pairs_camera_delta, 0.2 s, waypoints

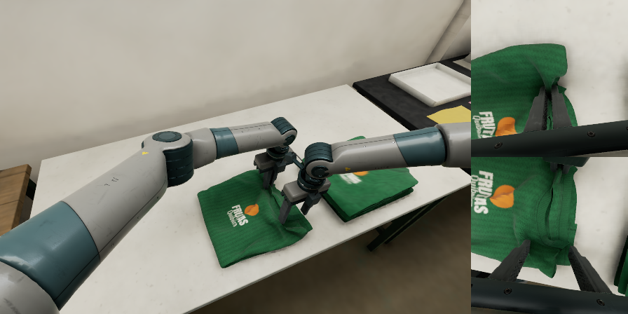R 187 186 749, -7 69 72, 92 -24 32, 75. L 121 103 865, -5 68 73, 92 -26 30, 9. Base. Head 0 48. Camera 738, 0 -67 -75

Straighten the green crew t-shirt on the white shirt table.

R: position x=-14 y=+5 z=-12 rotation rx=+0.4 ry=+0.9 rz=-0.8 | L: position x=+0 y=+0 z=+0 grip=-4 | base forward=+0 left=+0 turn_left=+0.0
